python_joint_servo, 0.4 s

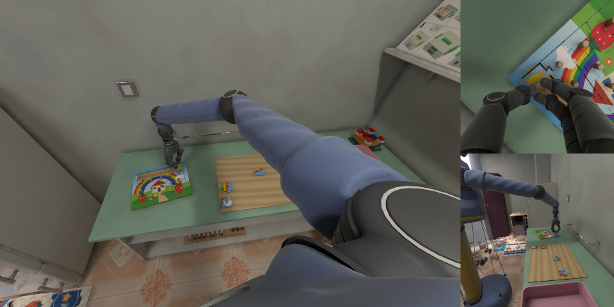R joints 78 16 -103 53 -70 -1 7, 947 -135 51, 1 -1 -100, -54 84 -1, 0, tips 0 -11 176, 15 14 178, -15 5 175. Torso joints 823. Base. Head -31 45. Camera 129 -46 900, 60 -36 -71, -51 -86 0
arm.servo_j([1.354, 0.278, -1.796, 0.933, -1.214, -0.019, 0.113])
arm.gripper.move(0.000)
arm.move_thumb(0.000, -0.011, 0.176)
arm.move_index(0.015, 0.014, 0.178)
arm.move_middle(-0.015, 0.005, 0.175)
torso.move(0.823)
base.move(0.000, 0.000, 0.000)
head.move(-0.537, 0.786)

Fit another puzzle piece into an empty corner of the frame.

arm.servo_j([1.341, 0.276, -1.800, 0.925, -1.202, -0.021, 0.100])
arm.move_thumb(0.000, -0.004, 0.173)
arm.move_index(0.015, 0.004, 0.174)
arm.move_middle(-0.015, 0.004, 0.175)
